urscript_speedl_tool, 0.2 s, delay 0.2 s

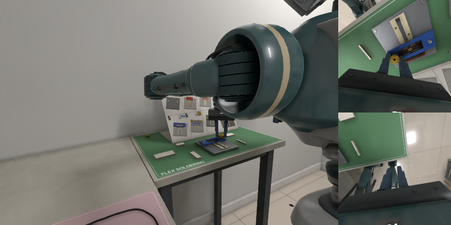R 464 204 670, 0 100 0, 91 0 40, 15. L 225 267 695, 0 100 0, -95 0 30, 25. Base. Camera 1161, -1 21 98, 100 6 0

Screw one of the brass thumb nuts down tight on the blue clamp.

speedl(in_tool([0.000, 0.000, 0.000, 0.00, 0.00, 0.00]), a=5) # right
rq_move(219) # right
speedl(in_tool([0.001, 0.002, 0.001, 0.00, 0.01, 0.67]), a=5) # left
rq_move(254) # left
set_base([0.000, 0.000, 0.00])
